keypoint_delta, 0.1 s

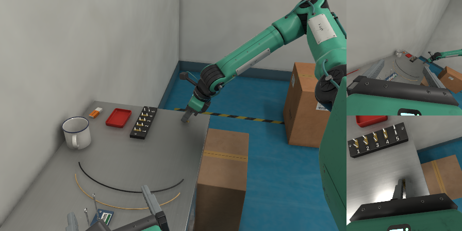R 46 744 1017, -43 89 13, 31 1 95, 8. L -99 431 346, -33 19 92, 93 -12 36, 110. Camera 759, 0 59 81, 100 0 0

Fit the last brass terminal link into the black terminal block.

R518503497500500502496500494 L500500500500500500500500500
